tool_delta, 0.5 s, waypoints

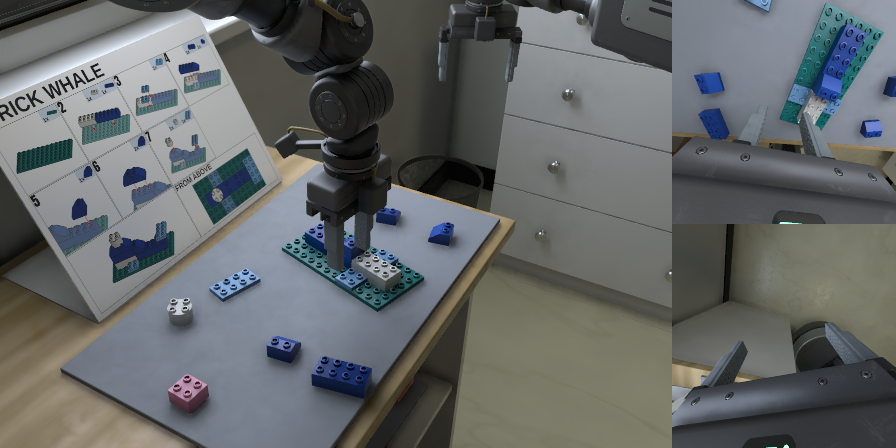R 255 512 1234, 0 100 0, 100 0 -2, 110. L 17 547 743, 0 100 0, 62 0 78, 46. Base. Camera 637, 0 56 83, 100 0 0

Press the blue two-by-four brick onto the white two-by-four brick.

R500500500 L417381512500499464500 B500500500
